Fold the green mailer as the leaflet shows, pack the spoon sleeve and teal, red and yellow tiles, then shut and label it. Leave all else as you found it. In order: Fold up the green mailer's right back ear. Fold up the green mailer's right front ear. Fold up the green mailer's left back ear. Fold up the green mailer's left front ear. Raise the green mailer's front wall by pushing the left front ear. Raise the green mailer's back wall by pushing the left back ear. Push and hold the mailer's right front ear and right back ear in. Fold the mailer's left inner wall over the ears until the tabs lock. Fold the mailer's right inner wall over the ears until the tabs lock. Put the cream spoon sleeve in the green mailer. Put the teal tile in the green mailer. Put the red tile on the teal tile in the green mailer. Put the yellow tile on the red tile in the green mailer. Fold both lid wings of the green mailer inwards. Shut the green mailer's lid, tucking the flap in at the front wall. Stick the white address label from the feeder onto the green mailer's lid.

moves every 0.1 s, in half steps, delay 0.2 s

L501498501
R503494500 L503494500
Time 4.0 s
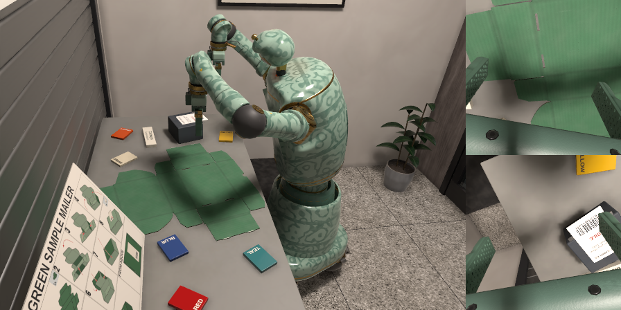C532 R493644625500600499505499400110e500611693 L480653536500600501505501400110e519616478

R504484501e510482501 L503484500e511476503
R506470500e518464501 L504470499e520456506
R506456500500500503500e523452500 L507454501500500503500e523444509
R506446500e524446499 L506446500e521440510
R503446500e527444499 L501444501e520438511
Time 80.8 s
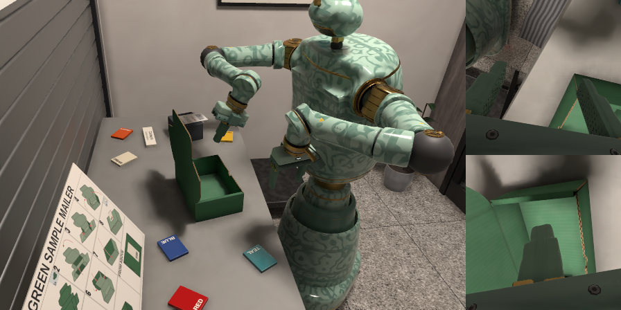C532 R494659525457590489583544534000e489612596 L547658465493599516408500460075e608597415

B514509500
B518512500
B521514500
B522514500
B522514500
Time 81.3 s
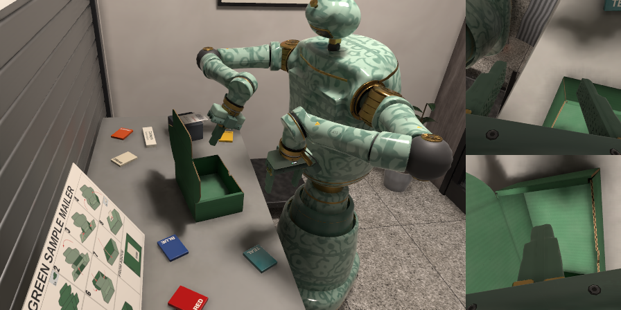C532 R490659519457590489583544534000e485612591 L543658459493599516408500460075e605597410

B520513500
B517511500
B512508500
hold
hold
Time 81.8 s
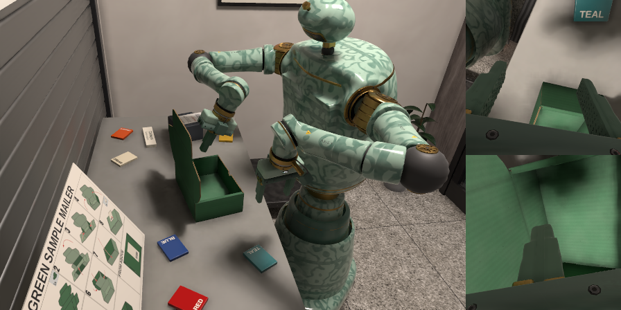C532 R484659509457590489583544534000e478612581 L536658449493599516408500460075e598597399

hold
hold
hold
R487500527499500496500
R473500558499500490500 L501498501
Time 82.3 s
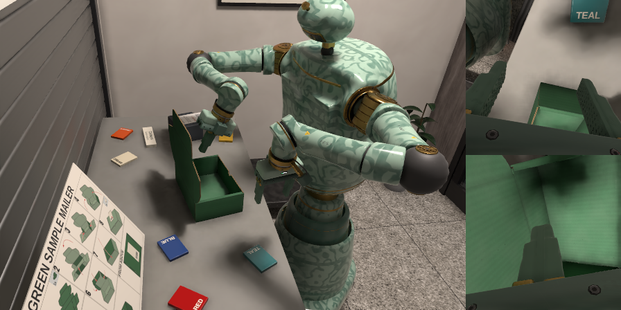C532 R483659508457590489583544534000e477612580 L535658448493599516408500460075e597597398

R459504583499502487500
R453508592499502484500
R446514590499502484500
R442520589499500484500
R437526585497500486500
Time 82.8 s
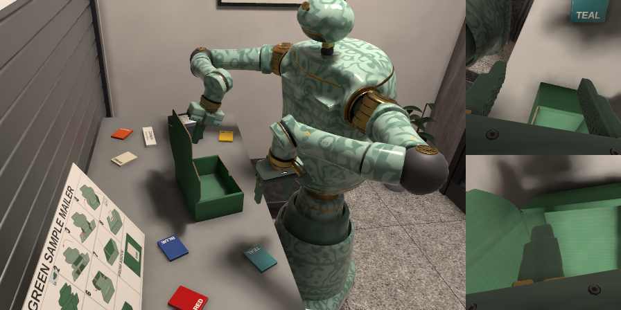C532 R475660525466593487587536533000e478615599 L535658448493599516408500460075e597597398

R436530583497502486500
R435532582497502486500
R433532580499502484500
R433530580499500484500
R435530582497500486500
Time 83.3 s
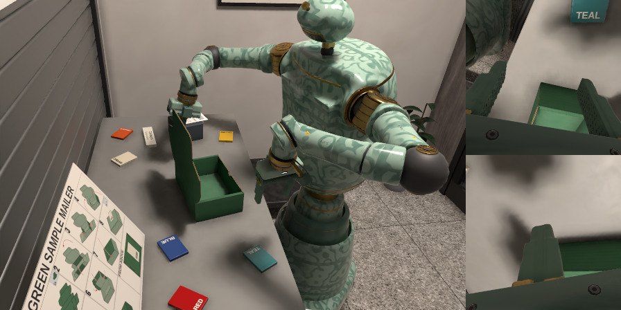C532 R458668548479597485592525531000e487620623 L536658448493599516408500460075e597597398

R436530580497502486500
R436532580497502486500
R435530582497502486500
R435530582497500486500
R433530580497500486500
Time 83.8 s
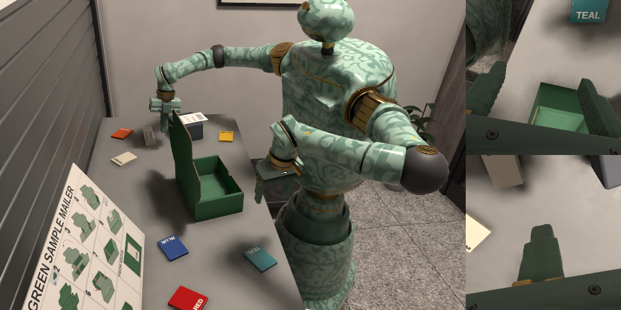C532 R441676569492598483595513530000e493621632 L536658448493599516408500460075e597597398

R436530577497500486500
R442526569497502489500
R453520558500502492500
R472512534501500496500
hold
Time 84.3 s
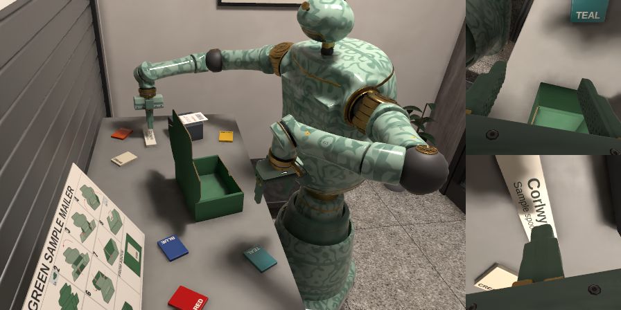C532 R426683589505598480596501529000e491624627 L535658448493599516408500460075e597597398

hold
hold
R503506497500500500540
R504514493500500500540
R506520489500500500540
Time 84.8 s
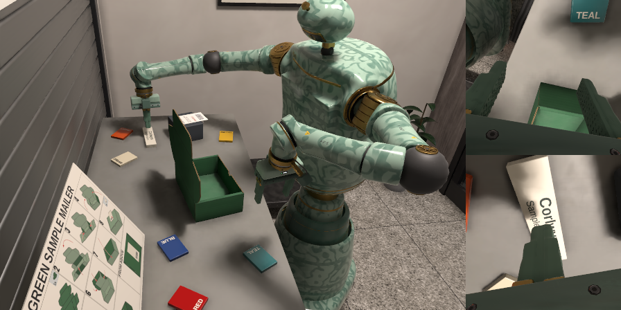C532 R423685592506598480596500529000e489624623 L536658448493599516408500460075e597597398

R506522489500500500527
R504526490
R503530494
R503530497
R501526499
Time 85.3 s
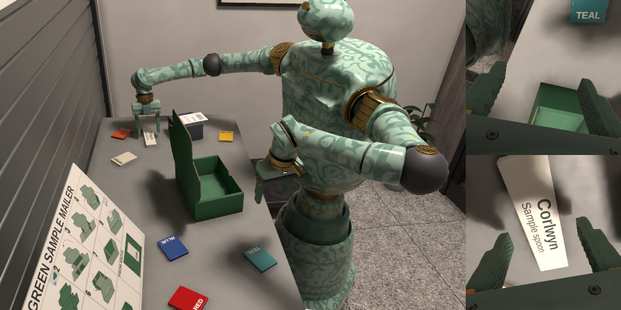C532 R424691590506598480596500529067e489627622 L536658448493599516408500460075e597597398

R500514500
hold
R501500501
hold
R501500501500500500460
R501500501500500500460
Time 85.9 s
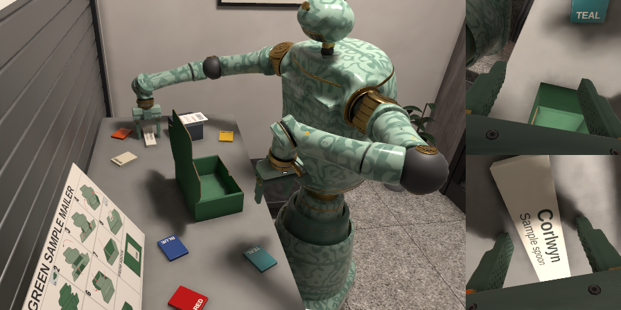C532 R424695589506598480596500529067e489629621 L535658448493599516408500460075e597597398

R501500501500500500460
R501500501500500500490
R501500501500500500490
R500500500500500500490
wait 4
R501480499
R506462494
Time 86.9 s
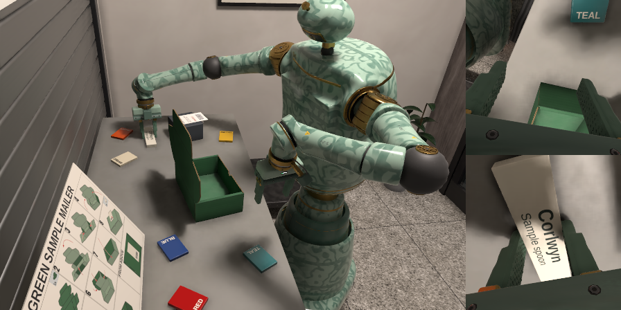C532 R424695589506598480596500529038e489629621 L536658448493599516408500460075e597597398

R521448479
R543448461
R562450441500498500500
R575454428
R582456421500496497500
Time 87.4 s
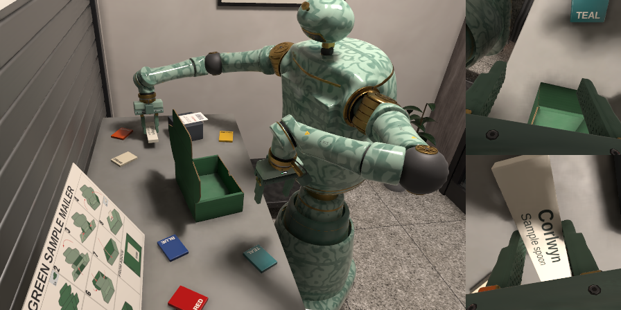C532 R428686585505598480596501529038e490626626 L535658448493599516408500460075e597597398

R582456421
R581456420
R581456420499498499500
R581456420499496499500
R582456418e480482474
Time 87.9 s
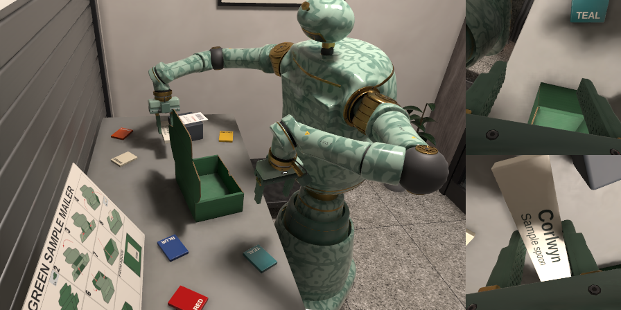C532 R448675565506598481595501531038e492622630 L535658448493599516408500460075e597597398

R582458418500496500500
R581462417
R577474415
R573488411500496497500
R571504407
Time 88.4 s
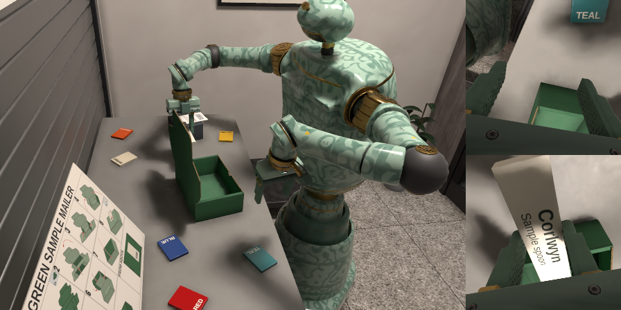C532 R468665544506598481594501533038e487618622 L536658448493599516408500460075e597597398

R568514404
R568520404499498501500
R567522406
R563528410499498501500
R556536420497498500500
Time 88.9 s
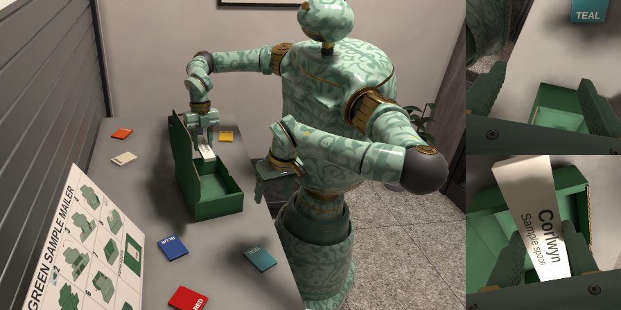C532 R486666519507598481594500535038e479620601 L535658448493599516408500460075e597597398

R541550442
R524562465497498500500
R510572484
R503574497
R499568501e518552507
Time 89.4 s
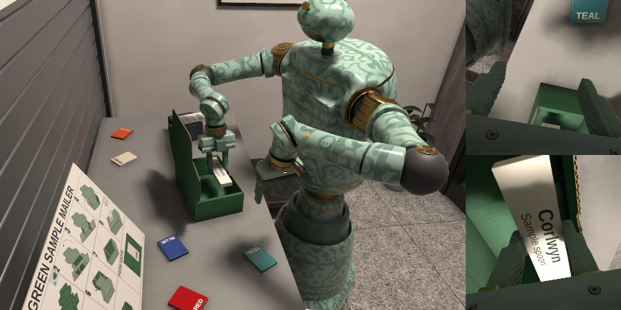C532 R497677501508598481593500537038e480627582 L536658448493599516408500460075e597597398

R500556503
R500538503
R500524500
R500510500
hold
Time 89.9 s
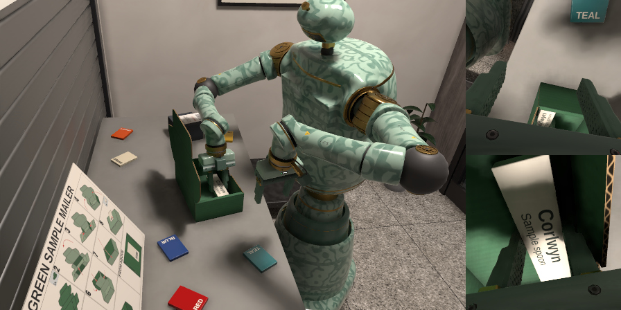C532 R498693501508598481593500537038e484638583 L535658448493599516408500460075e597597398

hold
R501500501500500500510
R501500501500500500507
hold
hold
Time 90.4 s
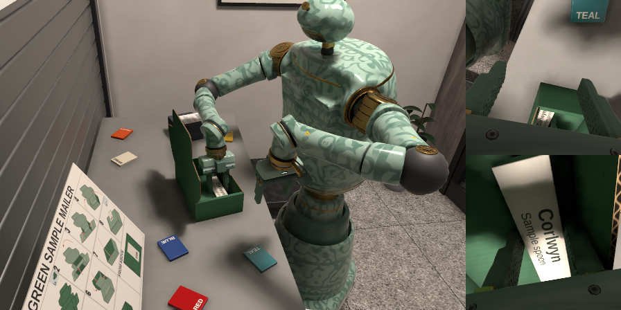C532 R498695501507598480593500537048e484639583 L536658448493599516408500460075e597597398

hold
hold
R500486500 L496520482500494500510
R500470500 L493542462501490501500
R500450500 L490560445503486503500
R499432501 L489568438503482503500
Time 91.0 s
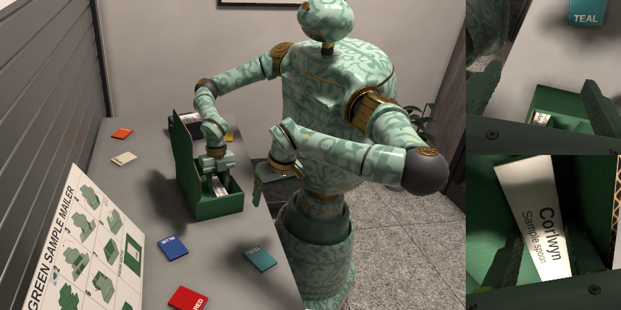C532 R498693501508598480593500537045e484639583 L535661446493599516410500457085e598598398

R496416510 L488572433503482503500
R496410521 L488570433503482503500
R493424549503500500500 L489562438501484501500
R488446576 L492552449501486501500
R484462598503498500500 L494530472500492503500
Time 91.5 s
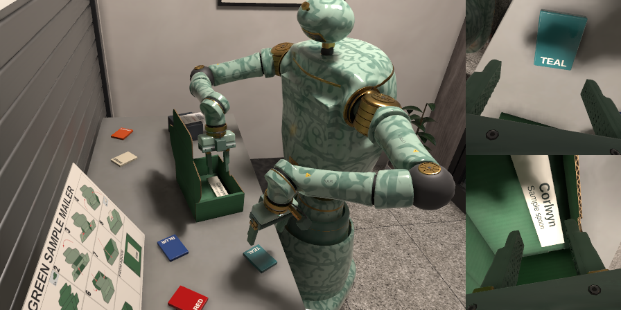C532 R497674504507598480593501537045e480627584 L532679429489598517417501445085e603606397

R483470607 L497510492499496501500
R483472613503498500500 L500498500
R481474614504498499500
R481474614
R483474610503498500500
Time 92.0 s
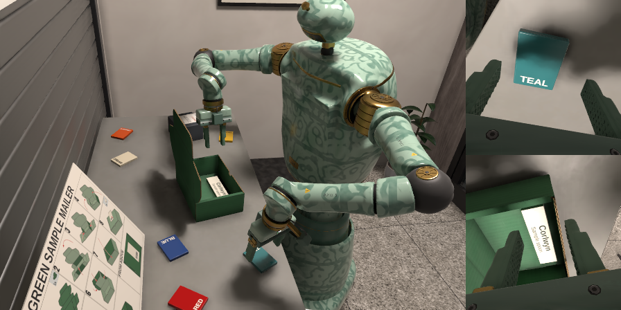C532 R493664530507598481592501538045e481618608 L531684424488598517420500440085e603608397

R484478600503498500500
R485482582
R491490548
R497496520503500500500
hold
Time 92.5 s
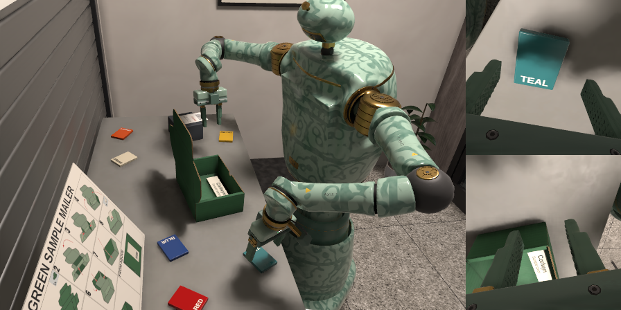C532 R489659554507598483592501539045e493612633 L531684424488598517420500440085e604608397

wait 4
R500500500
hold
hold
hold
R500498500 L499516513500498500500
L496532521500496500500
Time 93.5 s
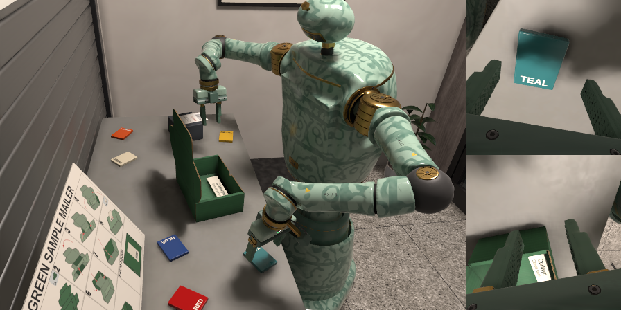C532 R489659555507598484592500539045e494612635 L531684424488598516420500440085e603608397

L496538521
L497534511e486506500
L500532506e489504500
L500528503
L501518501
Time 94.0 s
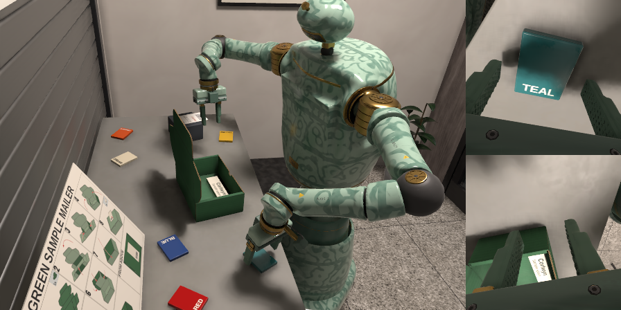C532 R489659555507598484592500539045e494612635 L530692427488598516421500439085e600611397

hold
hold
hold
L500498500500498500460
L500498500500498500460
L500500500500500500460
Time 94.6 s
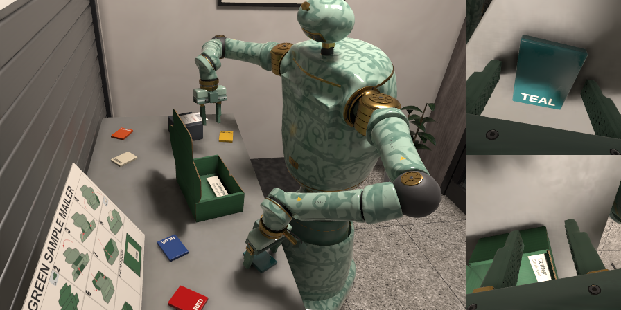C532 R489659555507598484592500539045e494612635 L530695428487598516421500439085e598612398

L500500500500500500490
L500500500500500500490
L500500500500500500490
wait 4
L501480501
L497460506500498500500
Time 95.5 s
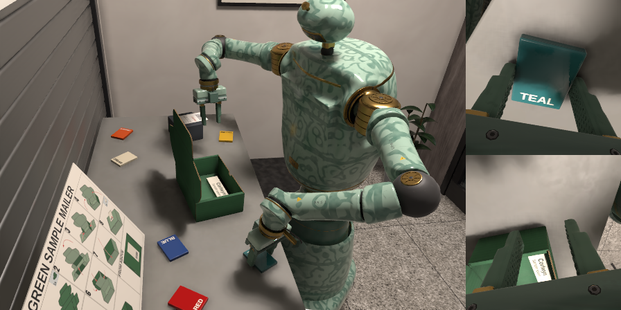C532 R489659555507598484592500539045e494612635 L530695428488598516421500439057e598612398

L484446524500486500500
L467444547500472500500
L452446568500460500500
L443450582500452500500
L439450589500448500500e402466521
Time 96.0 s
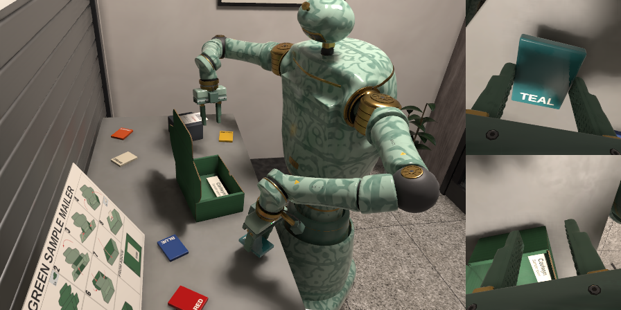C532 R489659555507598484592500539045e494612635 L525685434485598514430500428057e597608398

L437450590500446500500e397458529
L437456590500446500500e394458541
Re500506500 L439464592500446500500e389460553
L436476594501446501500e389466565
L436488594501446501500e391470580
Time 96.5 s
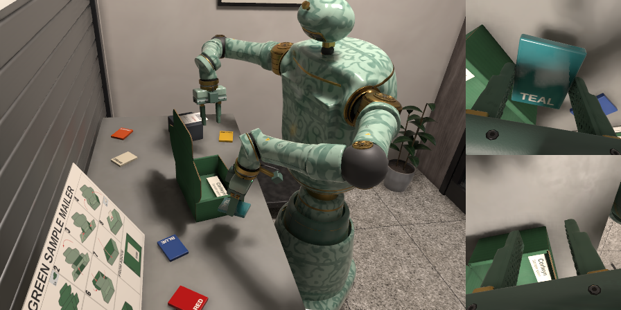C532 R489659555507599484592500539045e494612635 L509673457481598505470499404057e572600404

L435494596501446501500
L436498597500448500500
L440506590500450500500
L444518580501456501500
L457538556501468501500
